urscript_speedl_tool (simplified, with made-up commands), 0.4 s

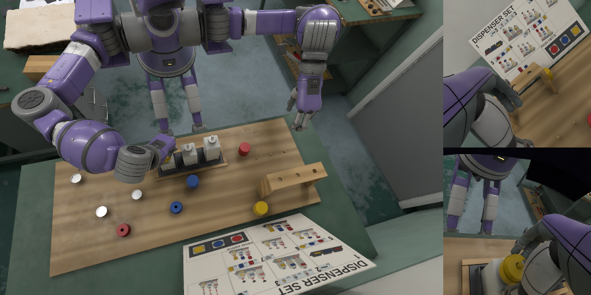R -144 654 271, 0 100 1, 37 -1 93, 45, tips 15 17 124, 24 77 126, 6 77 125, -10 40 66. L 252 527 357, 0 100 0, -9 0 100, 50, tips 15 -14 124, 23 -80 126, 7 -80 125, -10 -40 66. Base. Camera 766, 6 90 42, 100 -7 0

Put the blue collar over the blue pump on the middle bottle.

right: speedl(in_tool([0.001, 0.000, 0.000, 0.01, -0.01, 0.88]), a=5)
right: rq_move(200)
right: set_thumb([0.001, 0.019, -0.002])
right: set_index([0.000, -0.015, -0.001])
right: set_middle([0.000, -0.012, -0.002])
right: set_ring([0.000, 0.000, 0.000])
left: speedl(in_tool([0.000, 0.000, 0.000, 0.00, 0.00, 0.00]), a=5)
left: rq_move(121)
left: set_thumb([0.000, 0.000, 0.000])
left: set_index([0.000, 0.000, 0.000])
left: set_middle([0.000, 0.000, 0.000])
left: set_ring([0.000, 0.000, 0.000])
set_base([0.000, 0.000, 0.000])
